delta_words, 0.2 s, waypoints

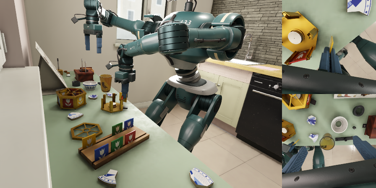R -239 106 909, 0 100 0, -67 0 74, 110. L -56 296 779, 1 100 0, 47 0 88, 2. Base. Camera 339, 3 34 94, 100 -8 0

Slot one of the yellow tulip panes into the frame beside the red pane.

L down 2 tipaway 0 close 2 B500500500
